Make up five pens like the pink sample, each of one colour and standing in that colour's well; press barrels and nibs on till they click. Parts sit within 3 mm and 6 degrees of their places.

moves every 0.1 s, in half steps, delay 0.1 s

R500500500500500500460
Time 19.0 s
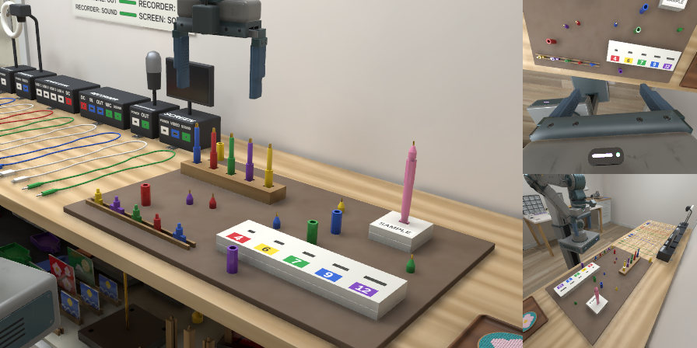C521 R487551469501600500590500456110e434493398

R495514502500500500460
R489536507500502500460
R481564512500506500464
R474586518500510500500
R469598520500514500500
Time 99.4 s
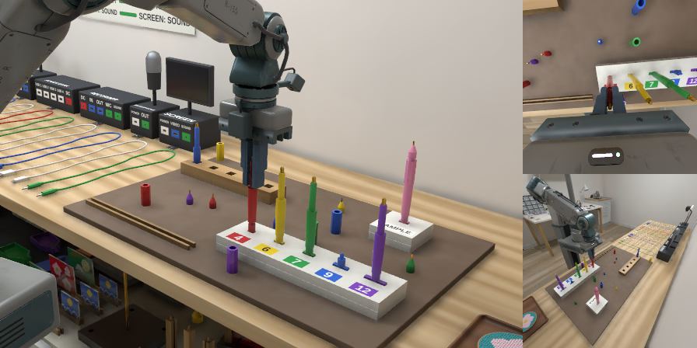C521 R500591478501600500577500436009e455504408

hold
hold
R500510500
R500506500
R500504500
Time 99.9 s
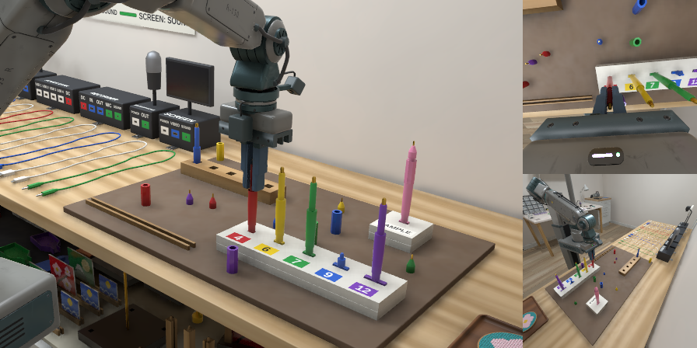C521 R501592478500600500577500436009e456504408

R500502500500500500525
hold
hold
hold
R498496499
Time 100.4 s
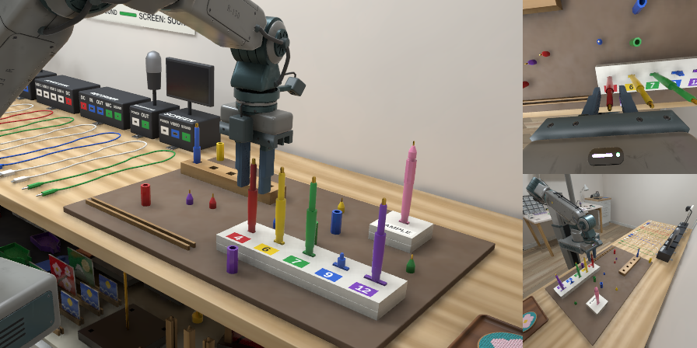C521 R501592478500600500577500436034e456504408

R498478499
R500454500
R499426504
R496410509
R486428537
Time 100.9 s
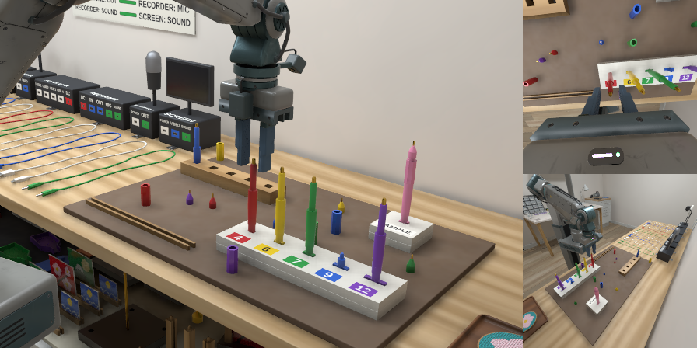C521 R500578479500600500577500436034e451500409

R476458570
R468490591
R465508594
R464518595
R465520598
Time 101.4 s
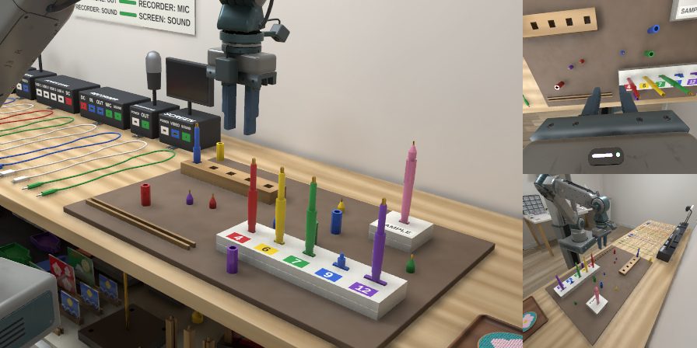C521 R492575501500600500577500436034e454500423

R463520597
R463518597
R463516597
R466518596
R466516596
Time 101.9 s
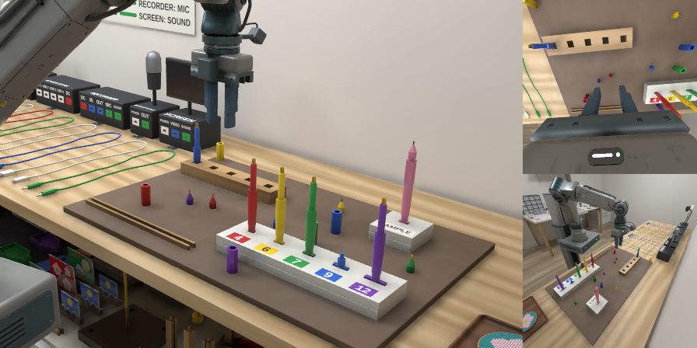C521 R482579527500600500577500436034e459506443

R466518596
R463518597
R463518597
R465518594
R468520586
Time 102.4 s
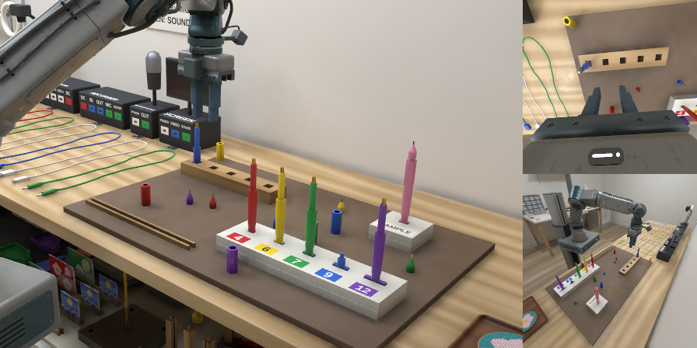C521 R473584553500600500577500436034e459515466

R475518567
R482514547
R493506523
hold
hold
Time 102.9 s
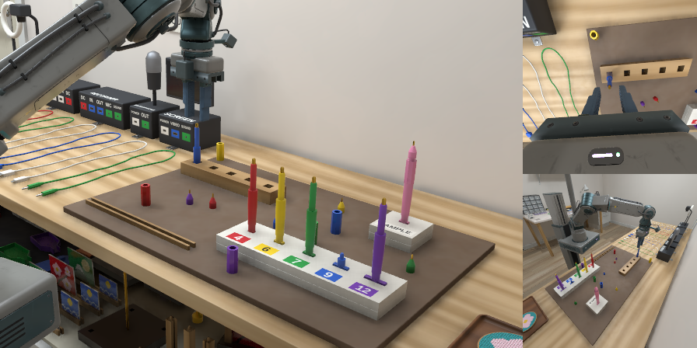C521 R469587563500600500577500436034e458520476

hold
R498516499
R499536502
R502550501
R500552500
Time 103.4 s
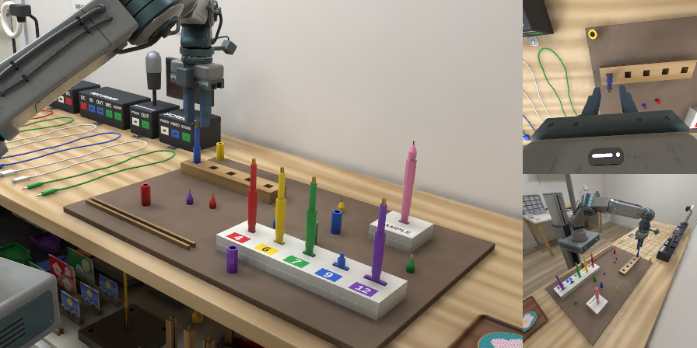C521 R469594563500600500577500436034e459522477

R500548500
R500536500
R500524500
R500512500
R500506500
